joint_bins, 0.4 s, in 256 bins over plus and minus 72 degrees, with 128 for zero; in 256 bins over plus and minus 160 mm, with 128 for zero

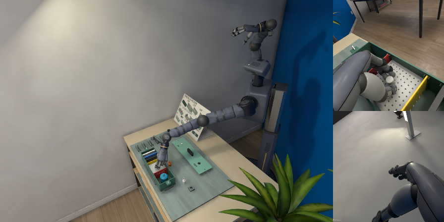R joints 163 12 -53 73 87 -104 36, 222 8 825, 68 7 -73, 59 54 60, 96, tips 15 -12 123, 21 106 124, 4 106 125, -13 107 122, -28 104 102. L joints 70 22 83 32 -108 -51 89, 557 751 78, 27 26 -93, 50 -86 -10, 15, tips 15 -31 124, 25 -60 126, 6 -61 125, -10 -43 56, -22 -42 51. Torso joints 693. Base. Camera -142 1558 1219, 48 -70 -53, -85 -52 -10

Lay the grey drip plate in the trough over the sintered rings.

128 128 128 128 128 128 128 255 128 128 128 128 128 128 128 128 128 128 128 128 128 128 128 128 128 128 128 128 128 128 65 128 130 128 127 125 128 128 126 128 128 130 133 127 129 131 128 128 128 128
